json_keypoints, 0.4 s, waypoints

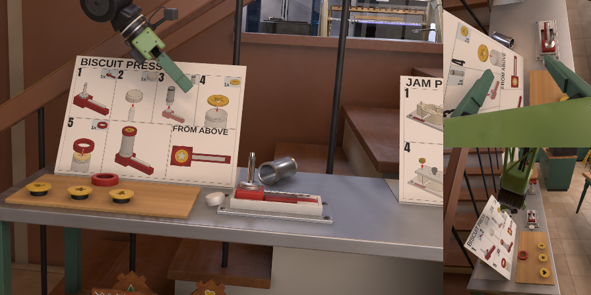R 908 134 231, 66 -25 -71, -30 -95 5, 104. Base. Camera 502 -1031 373, 39 90 -22, 92 -38 5
{"arm": {"points": [829.3, 163.4, 317.0, 927.0, 192.7, 228.4, 889.2, 74.8, 234.5]}, "base": [0.0, 0.0, 0.000]}

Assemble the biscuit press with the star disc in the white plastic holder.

{"arm": {"points": [831.6, 162.2, 316.3, 929.0, 189.9, 226.9, 887.7, 73.1, 231.7]}, "base": [0.2, 0.2, -0.001]}
